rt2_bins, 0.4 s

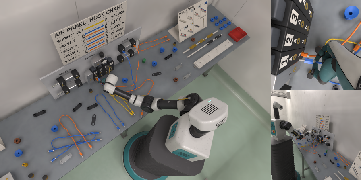R 669 -256 952, 76 25 -60, -35 -61 -71, 0, tips 18 36 106, 19 53 108, 7 45 62, -10 43 56, -22 42 50. Base. Camera 284 337 2301, 7 -43 -90, -92 -37 11

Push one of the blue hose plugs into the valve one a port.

0 138 121 124 128 128 128 254 128 128 128 128 128 128 128 128 128 128 128 128 128 128 128 128 128 128
